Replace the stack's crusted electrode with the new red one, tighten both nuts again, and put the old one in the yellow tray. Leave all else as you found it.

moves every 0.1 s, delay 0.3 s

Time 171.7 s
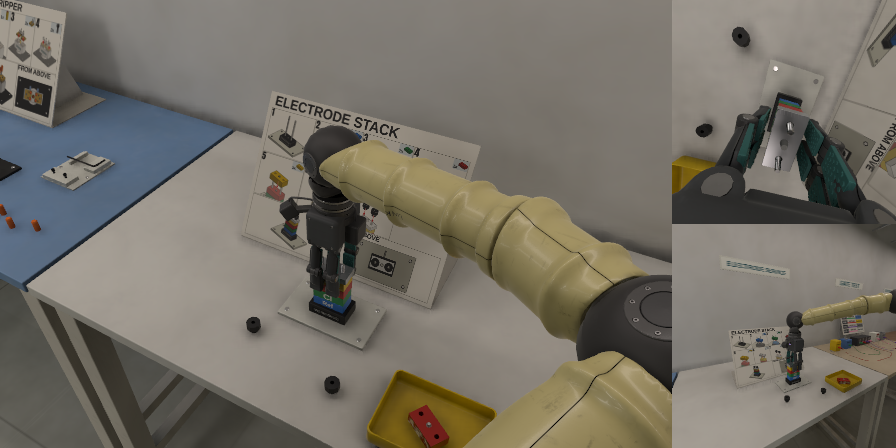C540 R495659414499600500549500587046e553577311

R500477500
R499470500
R497468500500499500500
R494470499500497500500
R483477495500492500500
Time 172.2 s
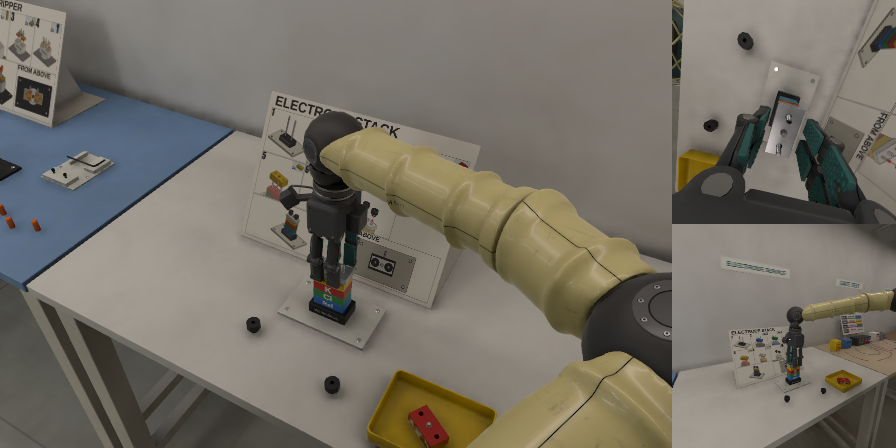C540 R496652414499600500549500587046e553575310

R470486492500487500490
R458497489500481499500
R451507486500475500500
R451519486500471500500
R457530488499471500500
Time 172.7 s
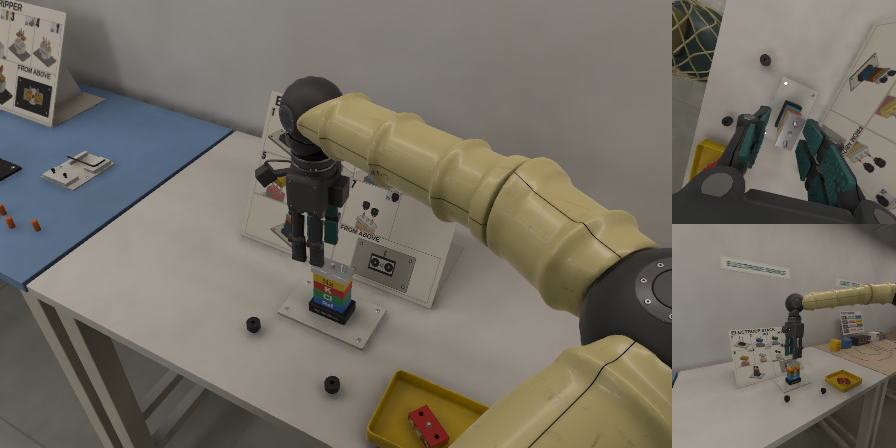C540 R486640411500600500536500593038e550569310

R467539491499473500500
R477542494500476501500e499528517
R486539495500481501500
R494533497500487501500
R497524499500493500500
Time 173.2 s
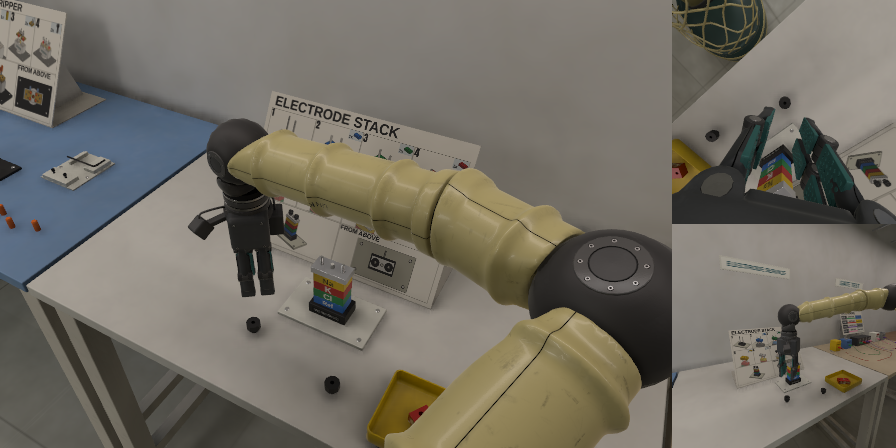C540 R464654406501600500485500599036e545574320

R499515500500497500500
R500506500
R500502500
hold
hold
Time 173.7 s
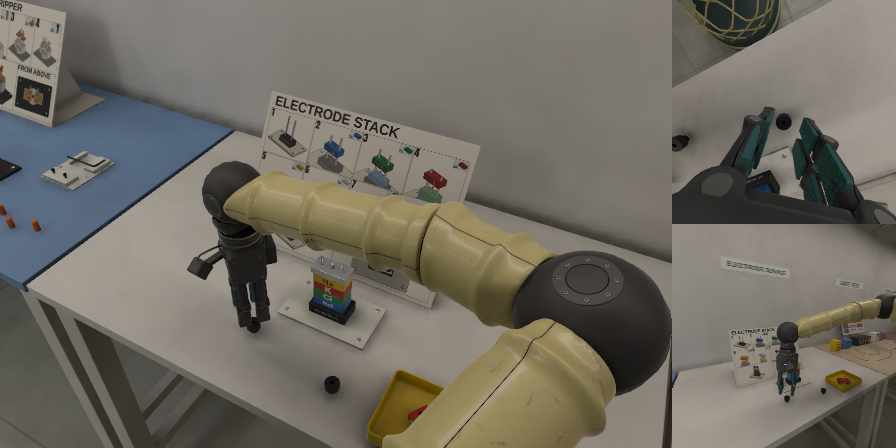C540 R461668405500600500468500595036e546583324

R500505500500500500503
R500510500
R500516501500500500497
R500519501
R500516500
R500510500
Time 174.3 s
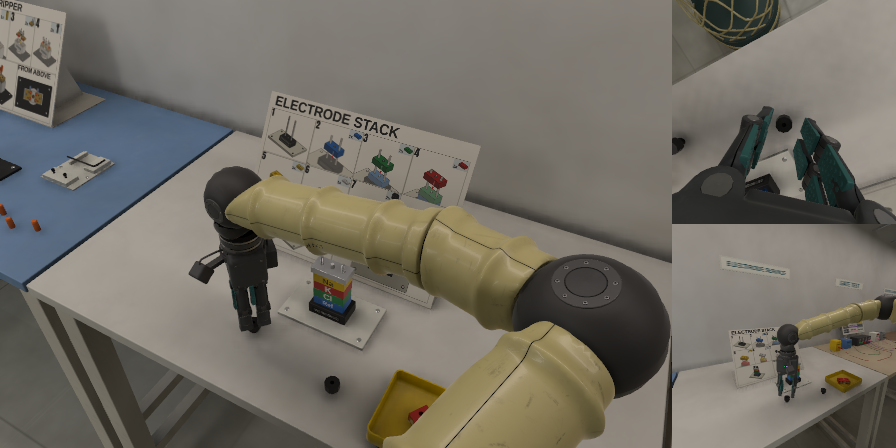C540 R461670405500600500468500595039e546585325

hold
hold
R500500500500500500466
hold
hold
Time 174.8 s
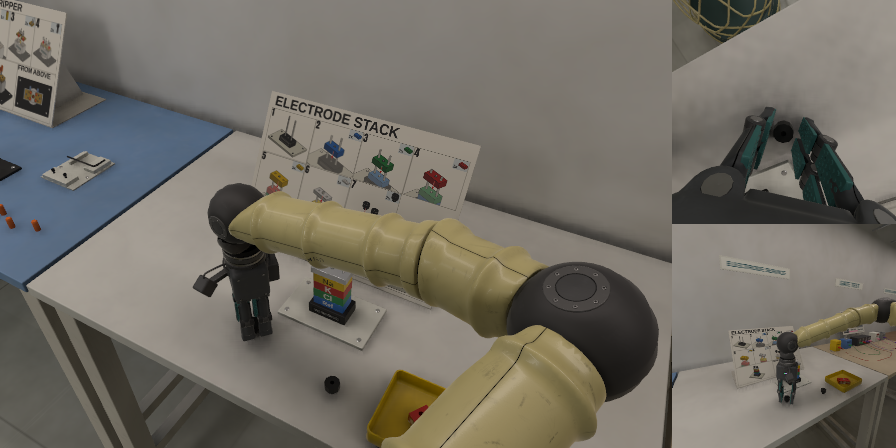C540 R461677405500600500468500595034e546588326

R499500500
hold
hold
hold
R500496500
R500491500
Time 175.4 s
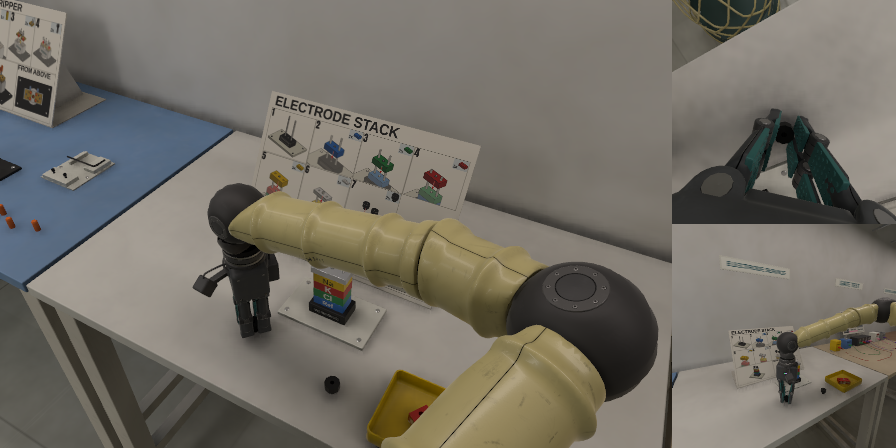C540 R461677405500600500468500595020e546588326

R500486500
R500483500
R500485500
R500490500
R500496500
hold
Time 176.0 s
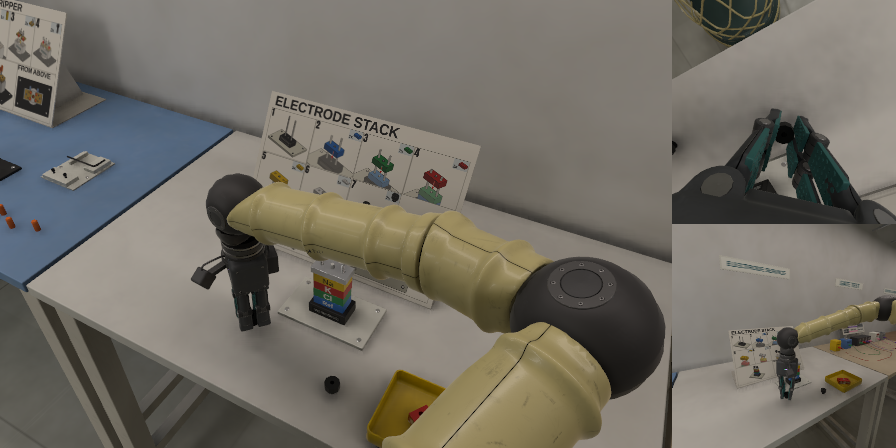C540 R461672405500600500468500595020e546585325

hold
R501493501500498500500
R504486502500495500500
R509477503500491500500
R514469505500486500500e506492489
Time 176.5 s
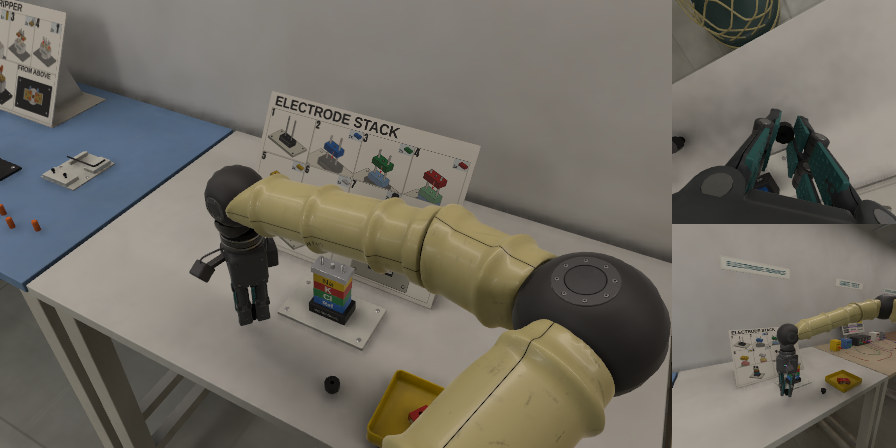C540 R461669405500600500468500595020e546584324

R520460508500479500500e507493488
R526456511500473500500
R532456514500469499500
R536459515500468499500
R536468515500473500500
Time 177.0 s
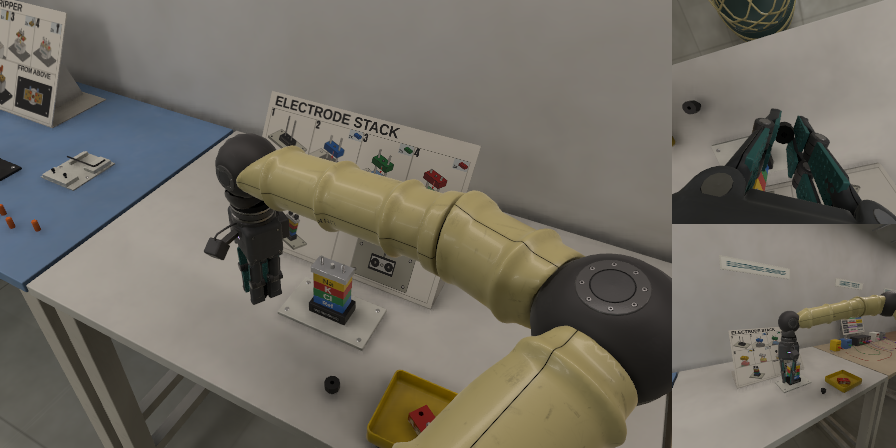C540 R468655407499600500447500585020e548580320

R535481514500479500500
R526498511500485499500
R517512508500490499500
R508517504500495499500
R502514501
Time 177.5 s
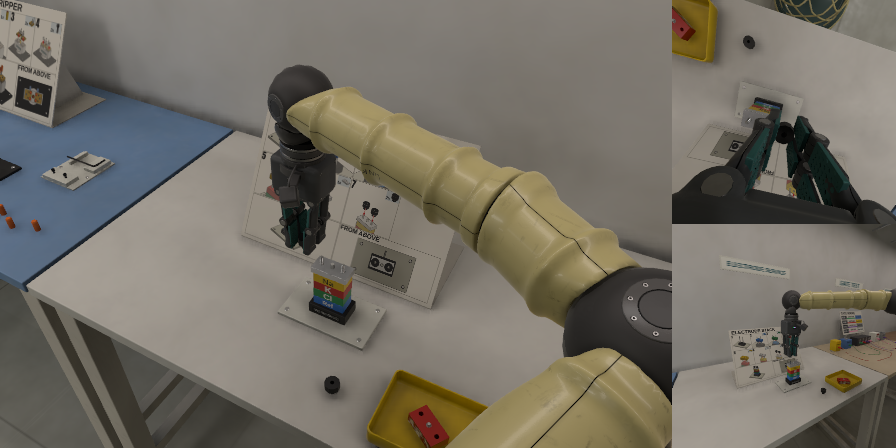C540 R486637415499600500412499548020e552578314

R499508500
R499502500
hold
hold
R500503499
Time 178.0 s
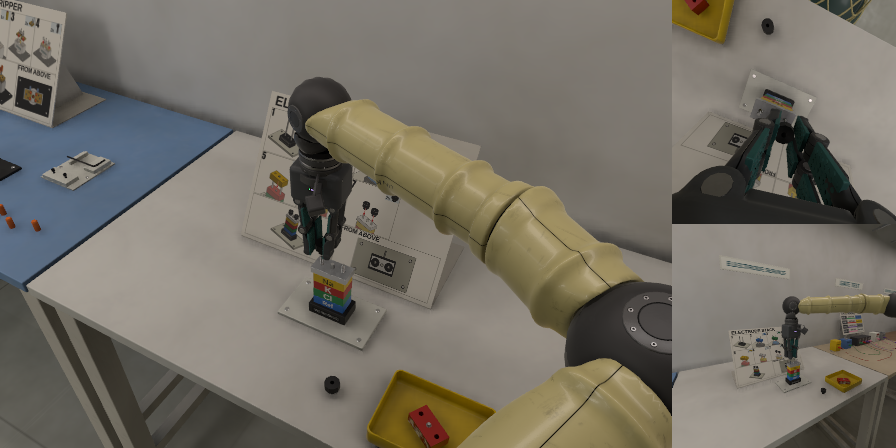C540 R491643417500600500408500539020e553582314

R499505499
R499506500
R500506500
R500506500
R500506500
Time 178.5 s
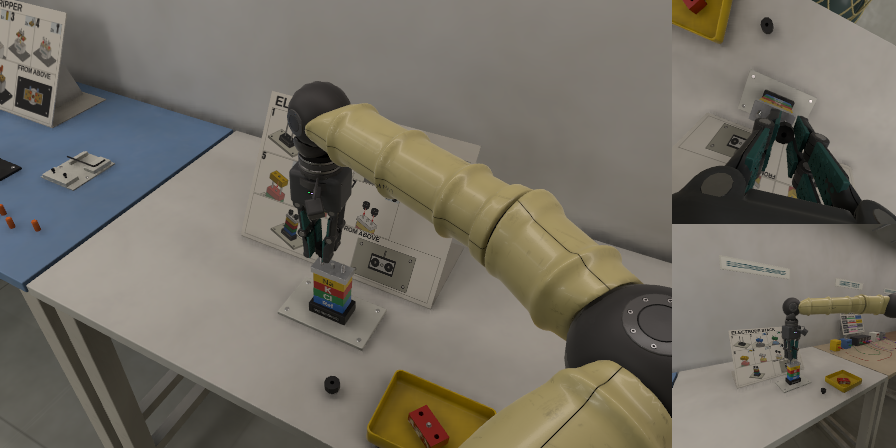C540 R491644416500600500408500539020e553582314

R500506500
R500506500
hold
R500501500
hold
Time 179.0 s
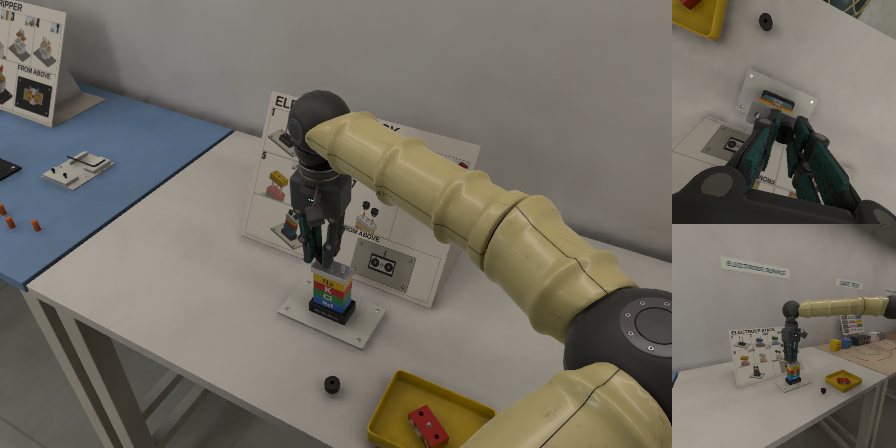C540 R491647416500600500408500539020e553584314

hold
R500501501500510500500
R500502501500522500500e500500500
R500502501500535500500
R500502501500545500500
R500502501500550500500
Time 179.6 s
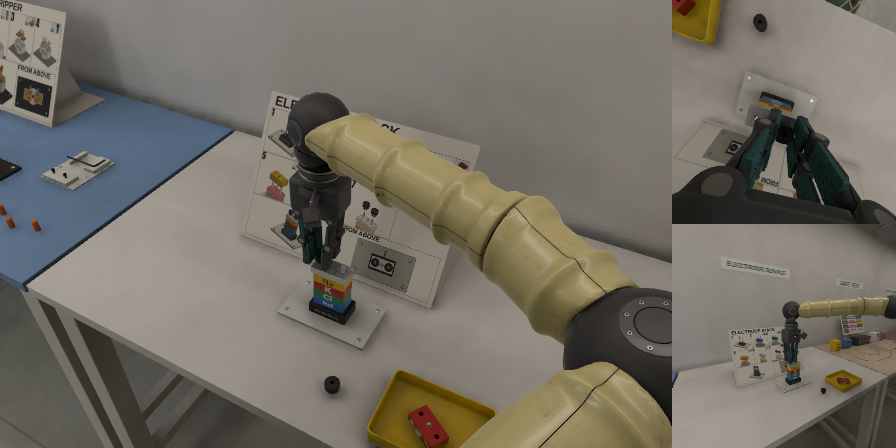C540 R491648416500600500413500549020e553584314

R500502501500552500500
R500502501500552500500
R500502501501552500500
R500502501501552500500e496490499
R500502501500552500500
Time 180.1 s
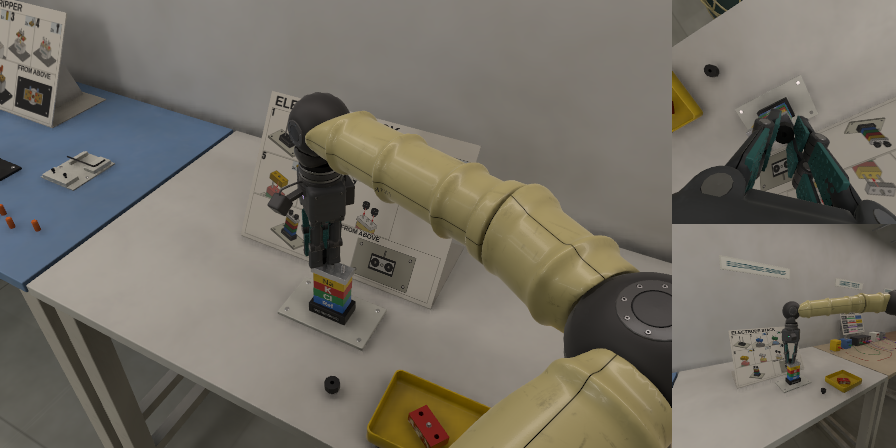C540 R491648416500600499480500598020e552579314

R500502501500552500500
R500502501500552500500
R500502502500551499500
R500502502500551499500
R500502502501553500500e494487499
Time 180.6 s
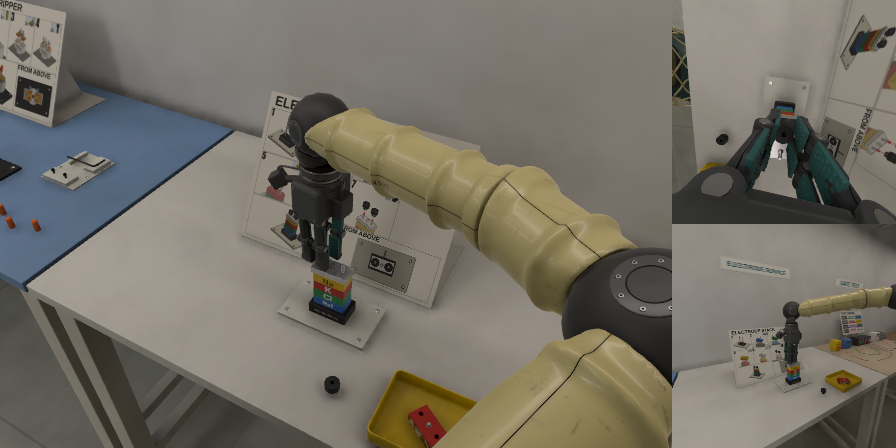C540 R491648416499600500570501572020e549572313

R501502501501554499500
R501502502500554499500
R501502502500554500500
R500502502501555499500
R501502501500555499500
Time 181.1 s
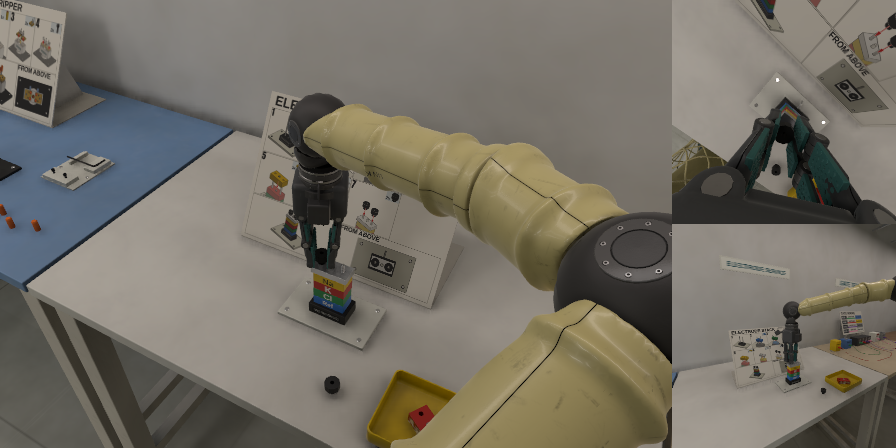C540 R491648416500600500598500482020e545564313

R501502501500554499500
R501502501500554499500
R501502501500555499500
R501502501500555499500
R501502501500544499500
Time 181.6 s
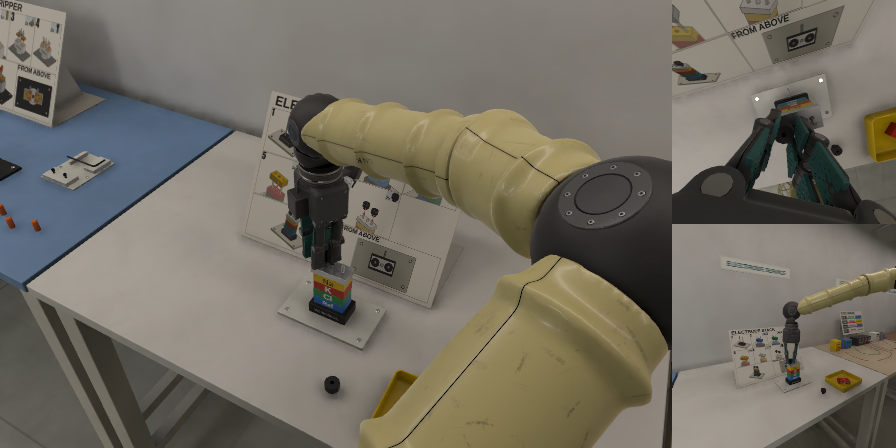C540 R491648416500600500537500407020e539553313

R501502501500523499500e493493502
hold
hold
hold
R501501501500500499514
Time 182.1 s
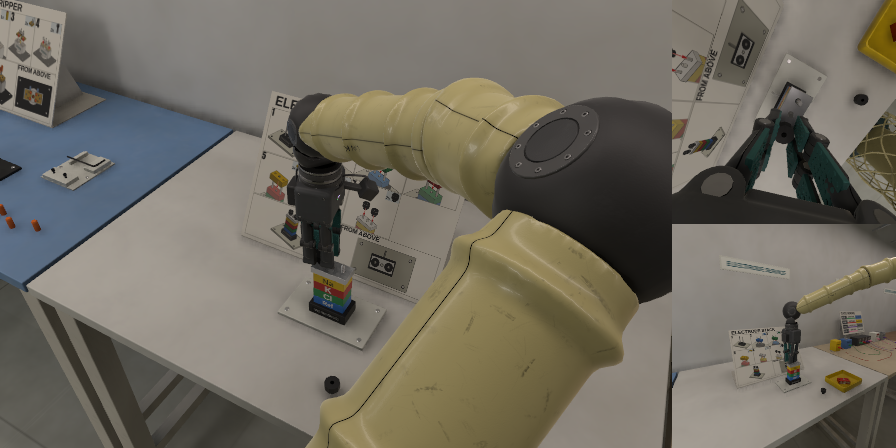C540 R491648416500600500468500405020e531544313

R500500501500496500509
R499497501500477500500
R499494500500456499500
R500494500500447499500
R500497500500446500500
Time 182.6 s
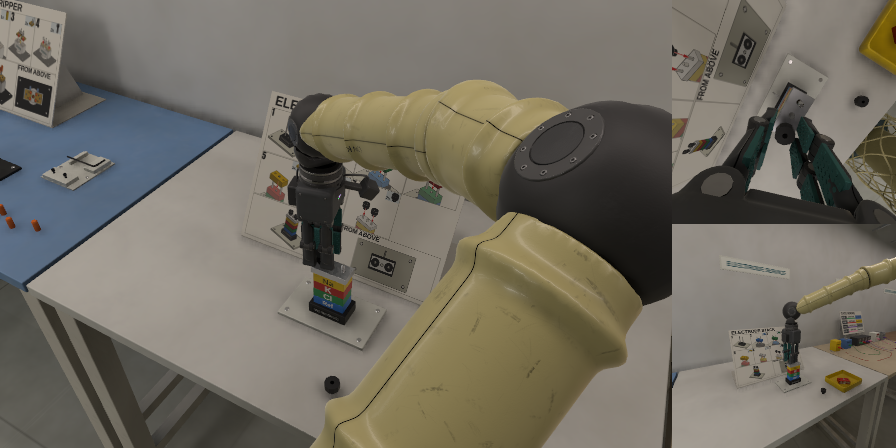C540 R491648417500600500474500403029e532545313

R500499500500447500500
R499500500499447500500
R499500500500447500500
R500500500500447500500
R500500500500446500500
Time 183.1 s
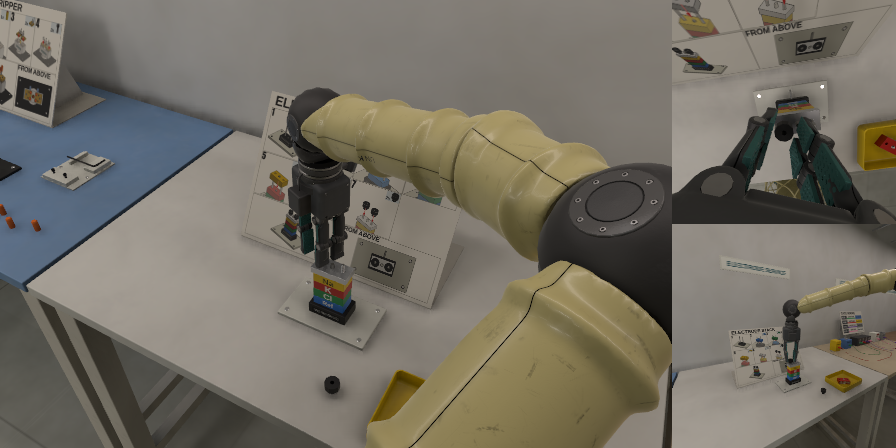C540 R491646417500600501558500418029e540554312

R500500500500446500500
R499501500500447500500
R499500500500447500500
R500500500499447500500
R500500500499447500500
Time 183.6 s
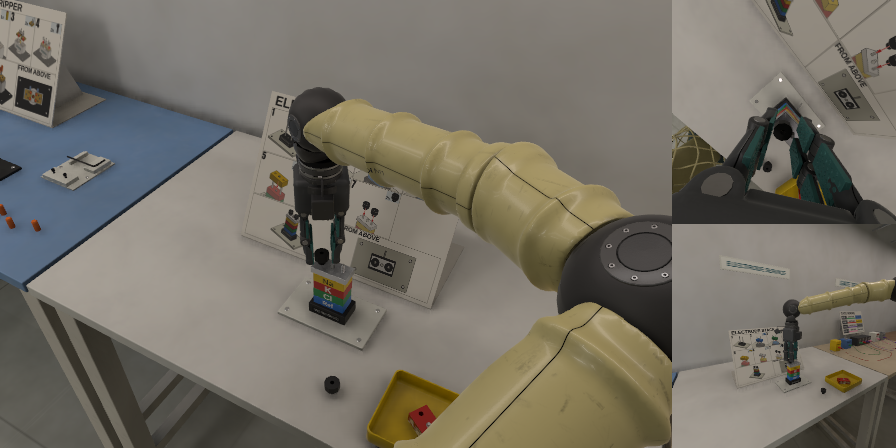C540 R491646417500600501599500515029e546564312

R500500500500447500500
R500500500500448500500e507518501
R499500500500449500500
R499501501500449500500
R499500500500449500500
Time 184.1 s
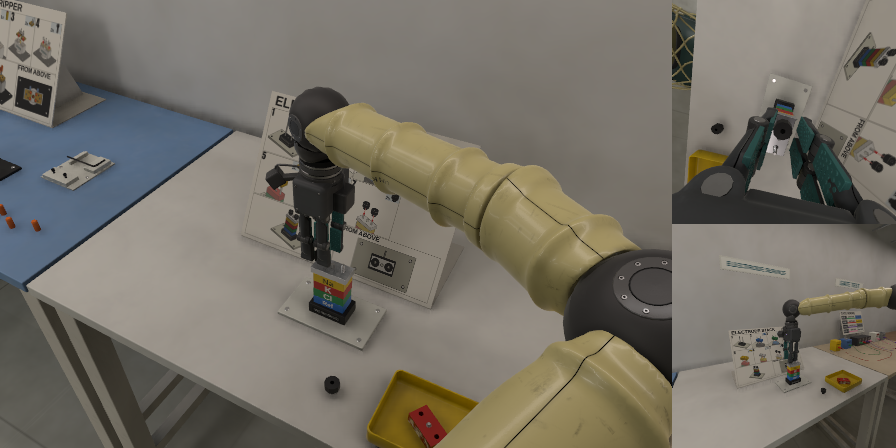C540 R491646417500600500541500591029e550573313

R499501500500450500500
R500503500500450500500
R500504500500449500500
R500505500500449500471
R500503500500462500500
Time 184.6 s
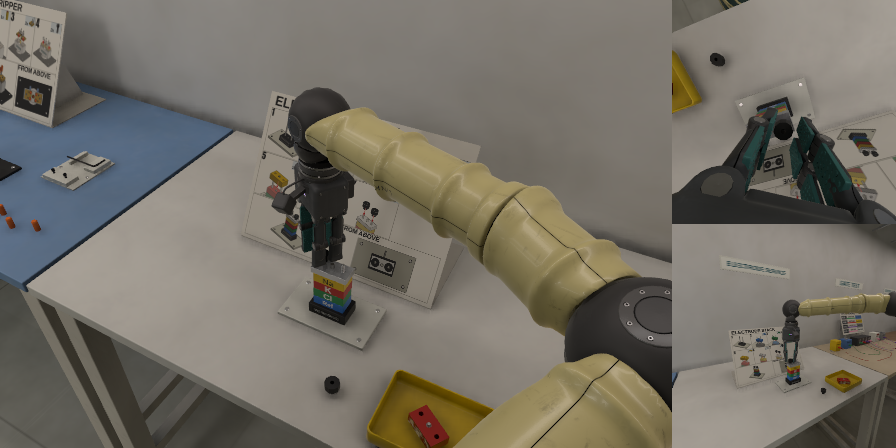C540 R491646417500600500449500586029e552580314

R500502500500483500500
hold
hold
R500501501500514499500e500500500
R500501501500535499500
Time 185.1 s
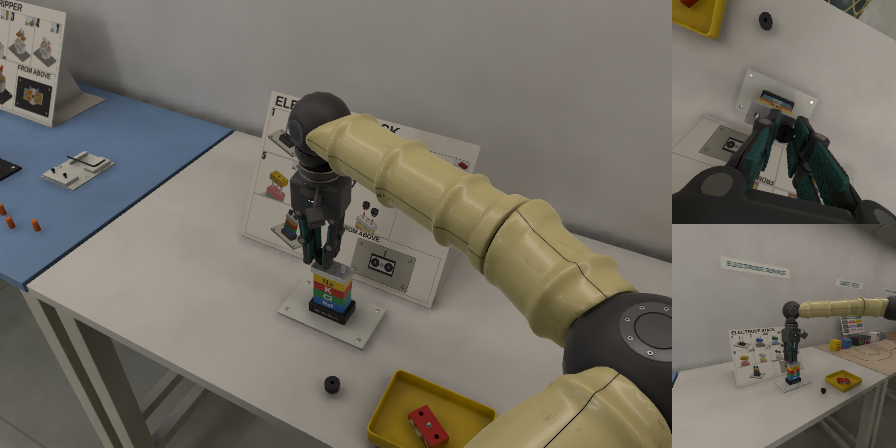C540 R491648417500600500408500539020e553585314

R500501501500548500500
R500501501500551500500
R500501501500552500500
R500501501500552500500
R500501501500552500500e497490499
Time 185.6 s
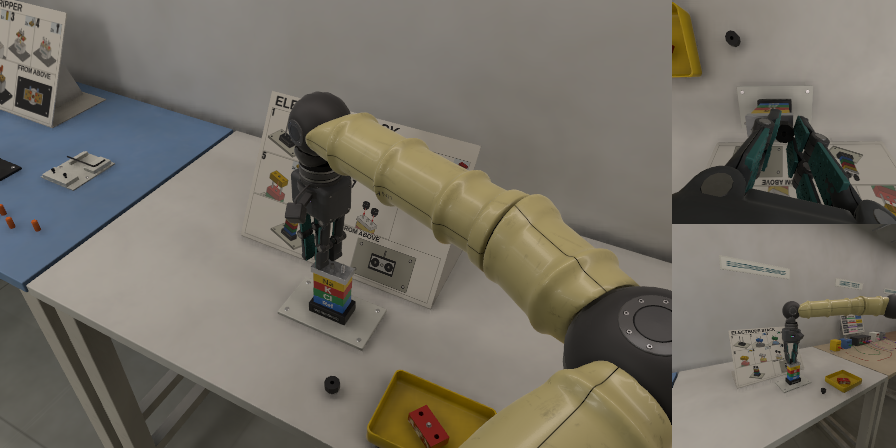C540 R491648416500600499439500579020e553583314

R500501501500552499500
R500501501500552499500
R500501501500553500500
R500501501501554500500
R500501501500554499500e494487500
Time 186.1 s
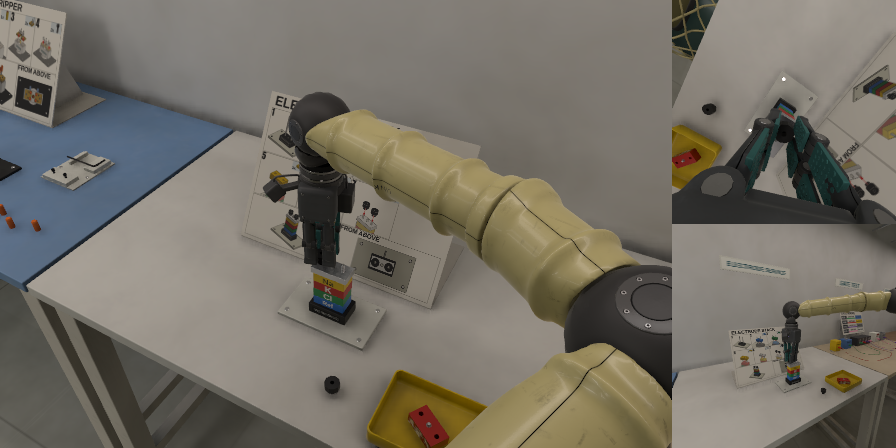C540 R491648416500600500530501596020e551577314

R500501502500554499500
R500501502500555499500
R500501502501555500500
R500501502501554499500
R500501502500554499500
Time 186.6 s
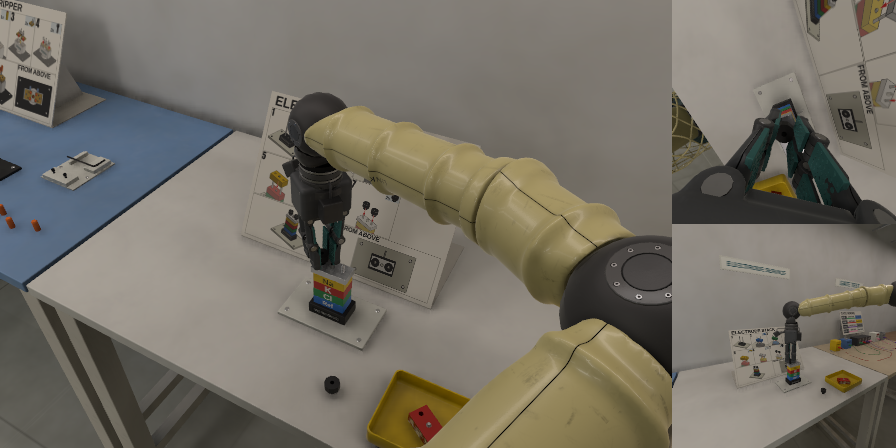C540 R491648416500600500593501537020e548569313

R500501502500555499500
R500501501500555499500
R500501501500554499500e488482500
R500501501500554499500
R500501501500555499500
